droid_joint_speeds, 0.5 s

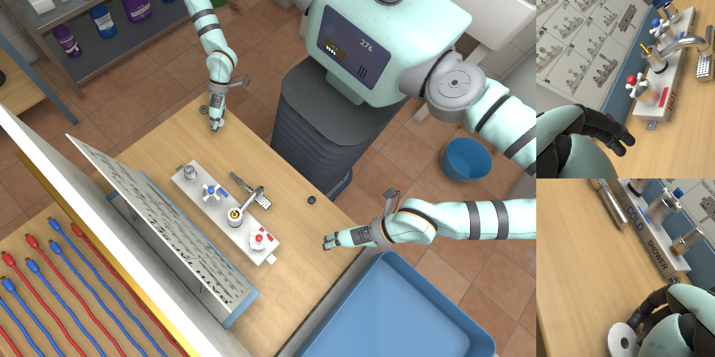R joints 37 78 -79 132 19 -47 82, 329 -222 -3, 0 0 -100, 86 50 0, 21, tips 13 15 90, 14 61 91, 5 37 62. L joints 65 103 -79 135 73 -34 40, 387 299 152, 0 0 -100, -84 54 0, 45, tips 12 -11 104, 20 -68 105, 5 -68 105. Torso joints 250. Base. Camera 653 234 881, -32 -21 -92, -71 70 9

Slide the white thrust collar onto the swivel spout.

[0.03, 0.05, 0.01, 0.07, 0.07, -0.03, -0.01, 0.95, 0.002, 0.020, -0.005, 0.003, -0.019, -0.005, 0.000, 0.000, -0.008, 0.00, 0.01, 0.00, 0.00, 0.00, 0.01, -0.01, 0.44, 0.000, 0.000, 0.000, 0.000, 0.000, 0.000, 0.000, 0.000, 0.000, 0.000, 0.000, 0.000, 0.000]
